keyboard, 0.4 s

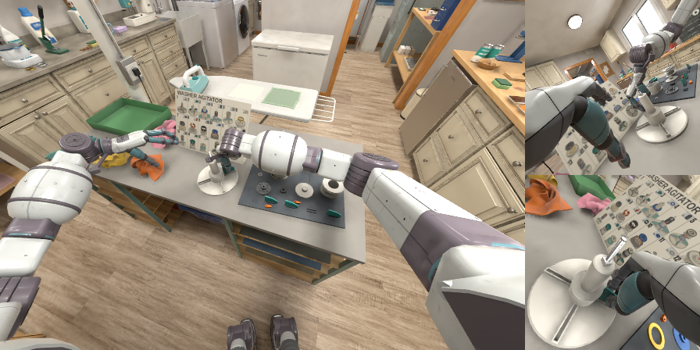R -170 651 552, 2 100 -5, -44 5 90, 0, tips 22 47 153, 34 66 155, 9 66 154. L -413 528 527, 52 80 28, -70 60 -39, 119, tips 21 14 152, 30 -130 154, 6 -130 154. Base. Head -6 52. Camera 701, 0 79 61, 100 0 0

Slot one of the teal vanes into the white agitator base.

R> d4 f7 s6 i6 j3
